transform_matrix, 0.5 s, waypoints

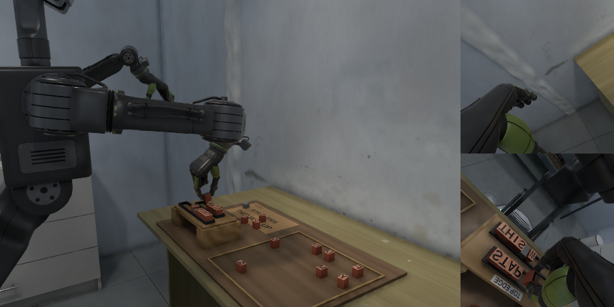R 439 -18 121, 12 17 -98, -99 -1 -13, 8, tips 15 31 124, 15 63 125, 7 44 63, -10 42 56, -22 41 51. L 462 419 354, -1 0 -100, -100 -9 1, 96, tips 15 12 123, 21 -106 124, 4 -106 125, -13 -107 122, -28 -104 102. Base. Camera -33 -952 462, 50 84 -20, 86 -52 -1
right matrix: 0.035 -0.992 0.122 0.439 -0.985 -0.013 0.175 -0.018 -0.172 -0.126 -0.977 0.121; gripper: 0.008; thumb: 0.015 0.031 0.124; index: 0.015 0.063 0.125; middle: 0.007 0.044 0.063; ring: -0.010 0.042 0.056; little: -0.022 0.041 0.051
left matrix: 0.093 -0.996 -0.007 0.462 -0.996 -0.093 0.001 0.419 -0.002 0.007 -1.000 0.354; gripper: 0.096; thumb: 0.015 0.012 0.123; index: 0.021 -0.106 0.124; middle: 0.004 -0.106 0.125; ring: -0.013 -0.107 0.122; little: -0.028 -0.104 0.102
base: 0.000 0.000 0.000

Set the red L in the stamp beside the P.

right matrix: 0.036 -0.991 0.128 0.438 -0.985 -0.014 0.172 -0.022 -0.169 -0.133 -0.977 0.103; gripper: 0.000; thumb: 0.016 0.039 0.121; index: 0.016 0.055 0.123; ring: -0.011 0.042 0.056; little: -0.021 0.040 0.052
